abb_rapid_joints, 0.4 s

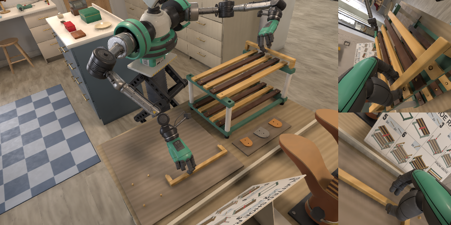R joints -50 110 22 88 51 -25 74, 546 -522 63, 9 -4 -99, 91 -40 10, 26, tips 15 26 125, 23 67 125, 7 67 126, -10 40 66, -22 39 59. L joints 91 40 -68 63 116 -86 -94, 606 185 271, 32 -14 -94, 36 93 -2, 13, tips 15 -32 124, 24 -59 126, 7 -60 125, -10 -43 56, -22 -42 51. Torso joints 246. Base. Camera 879 -975 839, -49 58 -65, 81 57 -11
T_ROB_R: MoveAbsJ [-50.3,110.1,22.3,88.1,51.5,-25.4,73.7], vmax, fine, tool0;
T_ROB_R: g_MoveTo 26.0;
T_ROB_R: Set_thumb [15.2,26.1,124.5];
T_ROB_R: Set_index [23.3,67.0,125.5];
T_ROB_R: Set_middle [6.7,67.1,125.7];
T_ROB_R: Set_ring [-9.7,40.0,65.8];
T_ROB_R: Set_little [-21.6,39.4,59.1];
T_ROB_L: MoveAbsJ [91.4,40.3,-67.7,63.0,115.9,-85.7,-93.8], vmax, fine, tool0;
T_ROB_L: g_MoveTo 12.5;
T_ROB_L: Set_thumb [15.1,-31.6,124.4];
T_ROB_L: Set_index [24.3,-58.7,125.8];
T_ROB_L: Set_middle [7.1,-59.5,125.1];
T_ROB_L: Set_ring [-10.2,-43.5,55.7];
T_ROB_L: Set_little [-22.2,-41.8,51.1];
Set_torso [245.8];
Set_base [0.0,0.0,0.0];

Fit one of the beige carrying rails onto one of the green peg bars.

T_ROB_R: g_MoveTo 26.2;
T_ROB_R: Set_thumb [15.4,25.8,124.5];
T_ROB_R: Set_middle [6.6,67.0,125.7];
T_ROB_R: Set_ring [-9.7,39.9,65.8];
T_ROB_R: Set_little [-21.4,39.4,58.8];
T_ROB_L: MoveAbsJ [90.4,40.7,-67.6,63.7,115.7,-85.0,-94.0], vmax, fine, tool0;
T_ROB_L: g_MoveTo 0.2;
T_ROB_L: Set_thumb [18.8,-54.6,116.4];
T_ROB_L: Set_index [21.5,-45.7,120.9];
T_ROB_L: Set_middle [5.7,-51.2,121.9];
T_ROB_L: Set_ring [-10.5,-42.9,55.8];
T_ROB_L: Set_little [-21.6,-41.4,51.1];
Set_base [0.1,0.1,0.0];
